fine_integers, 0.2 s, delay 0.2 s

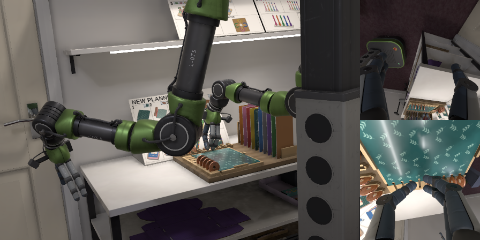R 550 -151 868, -4 28 -96, -97 22 10, 12, tips 0 -16 145, 12 14 147, -12 14 147. L 493 441 893, -2 -21 -98, 100 -7 0, 126, tips 0 75 145, 12 -74 147, -12 -74 147. Base. Camera -581 830 1295, 78 -59 -21, -61 -79 -8
55027,-15053,86786,-18351,23413,3686,1237,0,-1558,14468,1152,1415,14701,-1151,1363,14683,49309,44057,89283,21889,20419,-2310,12610,0,7540,14509,1152,-7407,14654,-1152,-7407,14654,0,0,0

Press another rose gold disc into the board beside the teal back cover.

57286,-16035,87762,-14695,25528,3321,1479,0,-1691,14479,1151,1483,14687,-1152,1473,14699,49301,44063,89287,21887,20417,-2327,12610,0,7594,14503,1152,-7410,14652,-1151,-7410,14652,-5,-1,-1
